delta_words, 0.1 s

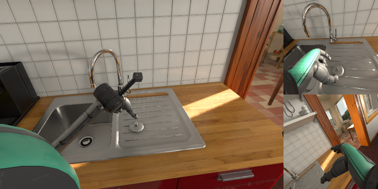R 332 218 245, -52 33 79, 78 -18 59, 96, tips 15 -12 123, 21 106 124, 4 106 125, -13 107 122, -28 104 102. L -58 368 480, 40 87 28, 51 4 -86, 41, tips 15 -8 124, 15 -85 125, 6 -44 74, -10 -40 66, -22 -39 59. Camera 1405, -2 52 85, 100 3 0

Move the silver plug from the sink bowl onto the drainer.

R right 0 L left 2 up 3 near 3 tipaway 0 close 1t500500500i500500500m500500500r500500500l501500501
